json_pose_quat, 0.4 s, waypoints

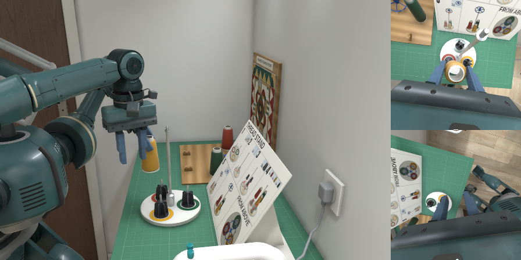R 403 -34 305, 0 0 -100, -71 -71 0, 36. L 339 225 228, 44 12 -89, 21 -98 -2, 48. Base. Camera 711 -651 605, -23 91 -33, 97 24 -1
{"right": {"position": [0.403, -0.034, 0.305], "rotation": [0.001, 0.924, -0.383, -0.001], "gripper": 0.036}, "left": {"position": [0.339, 0.225, 0.228], "rotation": [0.036, -0.967, -0.102, -0.229], "gripper": 0.048}, "base": [0.000, 0.000, 0.000]}

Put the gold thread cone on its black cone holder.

{"left": {"position": [0.389, 0.165, 0.206], "rotation": [0.022, -0.971, -0.072, -0.228], "gripper": 0.044}}
